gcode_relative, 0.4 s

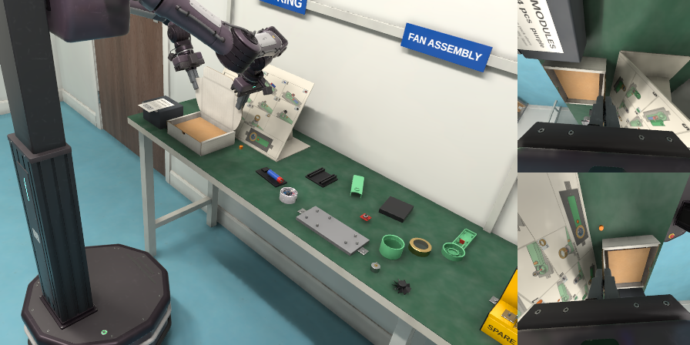R 536 -116 166, 0 36 -93, -100 -1 -1, 2. L 536 132 151, 0 -58 -82, 100 1 0, 2. Base. Camera -482 -1191 829, 62 58 -53, 72 -69 9

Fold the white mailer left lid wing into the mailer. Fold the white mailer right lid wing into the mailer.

T1 G91 G1 X-3.2 Y0.6 Z0.0 A0.0 B0.1 C-7.5 S0.0
T2 G91 G1 X-4.6 Y-0.7 Z0.0 A0.0 B0.0 C7.2 S0.0
